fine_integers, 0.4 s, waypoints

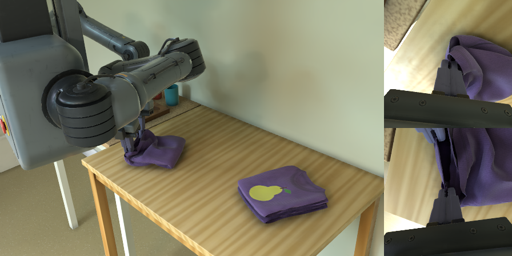R 277 192 49, 13 15 -98, 69 -73 -2, 4. L 351 263 49, -16 -16 -97, 69 -73 0, 4. Base. Camera -162 -980 777, 45 76 -47, 85 -53 -5
27671,19197,4926,-28260,-11248,-2726,426,35120,26309,4948,28232,11255,-3217,370,0,0,0

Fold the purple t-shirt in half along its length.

27015,19886,3614,-28268,-11224,-2726,0,34473,27040,3643,28235,11237,-3189,0,20,-16,-3
